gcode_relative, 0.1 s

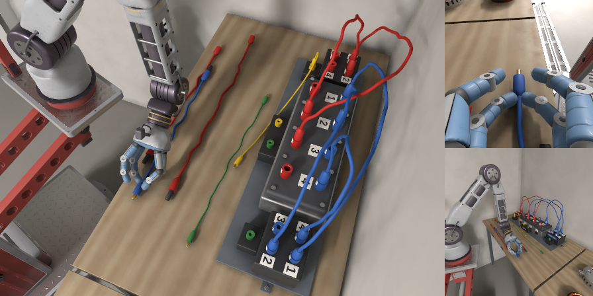R 215 -403 34, -80 -26 -54, -30 96 -3, 33, tips 18 -24 147, 18 24 146, -18 10 144, -18 -10 144. Base. Camera 30 -827 852, 41 34 -85, 64 -77 1

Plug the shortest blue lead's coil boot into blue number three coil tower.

G91 G1 X-1.1 Y0.1 Z11.7 A-1.5 B-2.5 C-0.5 S32.5
